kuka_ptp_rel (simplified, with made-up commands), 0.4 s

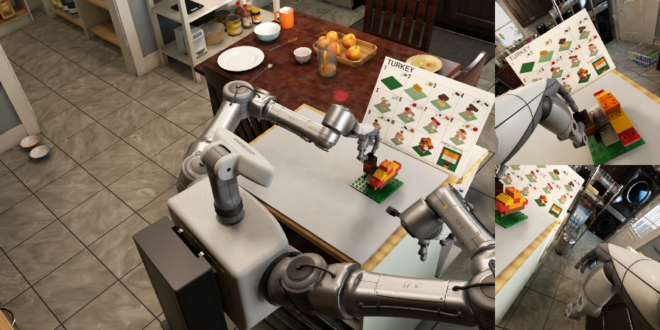R joints 104 87 -99 130 -113 59 -106, 503 -259 156, 0 0 -100, 100 0 0, 74, tips 11 6 134, 25 96 135, 7 96 135, -11 43 71. L joints 75 57 -74 118 48 -74 93, 672 130 128, 2 -14 -99, -99 -11 -1, 13, tips 16 -31 122, 18 -72 123, 7 -48 68, -11 -47 61. Torso joints 711. Base. Camera -313 -732 1291, 38 64 -67, 80 -59 -11

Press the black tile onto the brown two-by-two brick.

R: GRIP(74.9)
L: PTP_REL {A1 0.24, A2 0.05, A3 0.19, A4 -0.03, A5 0.38, A6 -0.13, A7 -0.17}
L: GRIP(11.5)
L: SET_thumb({thumb_x -1.0, thumb_y 17.4, thumb_z 4.9})
L: SET_index({index_x -2.9, index_y -17.7, index_z 6.6})
